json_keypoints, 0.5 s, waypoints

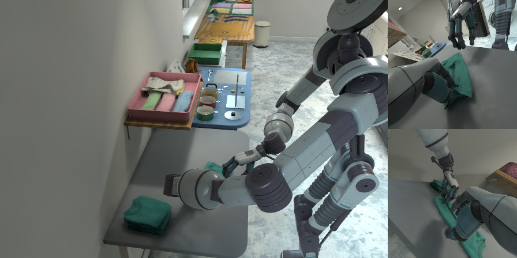R 457 89 819, 37 17 -91, 86 29 41, 50, tips 21 23 153, 30 93 155, 6 93 155. L 630 196 776, -5 -18 -98, 26 95 -18, 0, tips 22 -54 151, 29 -71 155, 7 -64 151. Base. Camera 456 1285 1892, 13 -82 -56, -99 -15 -1
{"right": {"points": [412.1, 68.2, 928.6, 426.6, 78.9, 804.9, 487.1, 99.4, 833.6], "thumb": [20.9, 23.0, 153.1], "index": [30.1, 93.4, 154.6], "middle": [5.7, 93.4, 154.5]}, "left": {"points": [635.9, 217.5, 894.0, 632.2, 205.8, 774.2, 627.0, 186.9, 777.9], "thumb": [21.6, -53.9, 151.3], "index": [29.3, -71.1, 154.6], "middle": [6.5, -63.6, 151.2]}, "base": [0.0, 0.0, 0.000]}

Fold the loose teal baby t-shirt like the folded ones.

{"right": {"points": [411.8, 68.3, 929.1, 426.4, 79.0, 805.5, 486.7, 99.5, 834.1], "thumb": [21.1, 22.7, 153.1]}, "left": {"points": [629.9, 195.0, 932.3, 628.2, 190.4, 812.0, 623.0, 171.3, 814.4], "thumb": [25.3, -79.6, 139.4], "index": [28.7, -50.1, 146.4], "middle": [6.5, -59.6, 150.3]}, "base": [0.2, 0.2, 0.000]}
